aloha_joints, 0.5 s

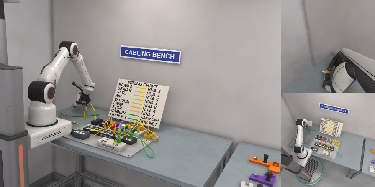R joints -13 45 95 -84 -37 114, 678 327 30, -21 47 -86, 91 42 1, 1, tips 25 50 154, 26 81 156, 9 64 90, -14 60 81, -31 59 73. Torso joints 573. Base. Camera -961 -1194 671, 85 47 -22, 50 -87 6
[-0.233, 0.793, 1.655, -1.469, -0.646, 1.985, 0.01, 0.025, 0.050, 0.154, 0.026, 0.081, 0.156, 0.009, 0.064, 0.090, -0.014, 0.060, 0.081, -0.031, 0.059, 0.073, 0.573, 0.000, 0.000, 0.000]

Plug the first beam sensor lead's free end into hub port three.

[-0.190, 0.639, 1.798, -1.256, -0.723, 1.719, 0.00, 0.027, 0.068, 0.146, 0.029, 0.063, 0.147, 0.009, 0.064, 0.089, -0.015, 0.062, 0.079, -0.031, 0.059, 0.073, 0.573, 0.000, 0.000, 0.000]
